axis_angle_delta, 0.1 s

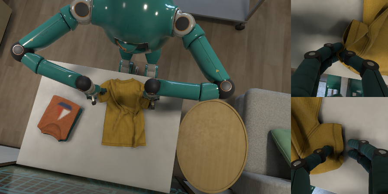R 394 -163 18, -1 7 -100, 43 -90 -7, 30, tips 0 -24 145, 12 23 146, -12 23 146. L 371 141 70, 0 0 -100, 18 -98 0, 0, tips 0 6 146, 12 -2 147, -12 -4 147. Base. Camera 605 156 1179, -20 -4 -98, -17 99 -1

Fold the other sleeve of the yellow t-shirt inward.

right position: 0.0 0.2 -0.3; rotation: 0.98 0.18 0.01 0.5; gripper: 2.2; thumb: 0.0 0.5 0.0; index: 0.0 -0.4 0.0; middle: 0.0 -0.3 0.0
left position: 0.0 0.0 0.0; gripper: 0.0; thumb: 0.0 -3.2 -2.2; index: 0.0 2.6 -1.6; middle: 0.0 2.5 -1.5
base: 0.0 0.0 0.0
